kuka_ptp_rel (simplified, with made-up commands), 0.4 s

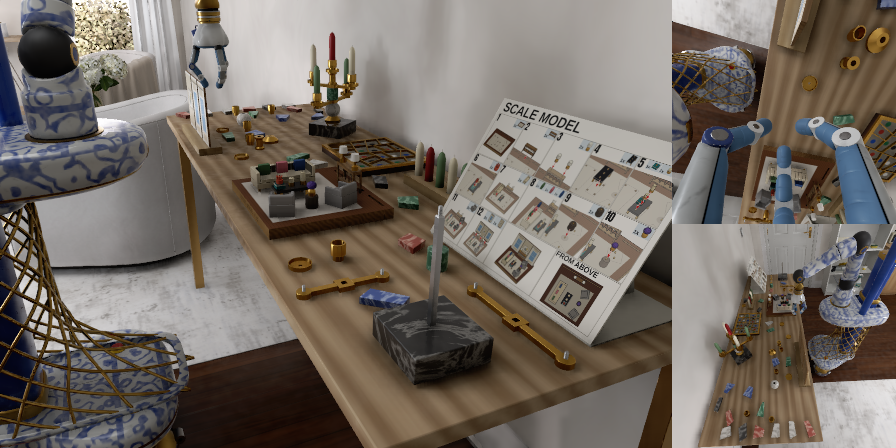R joints -73 28 -61 111 28 58 16, 433 170 992, 0 -1 -100, 96 -27 0, 32, tips 0 -24 147, 20 12 147, -21 12 146. Torso joints 537. Base. Camera 147 -1327 1231, 36 84 -40, 92 -39 0

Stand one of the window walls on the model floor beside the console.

PTP_REL {A1 -2.86, A2 5.09, A3 5.92, A4 -11.16, A5 0.94, A6 5.36, A7 3.28}
GRIP(32.4)
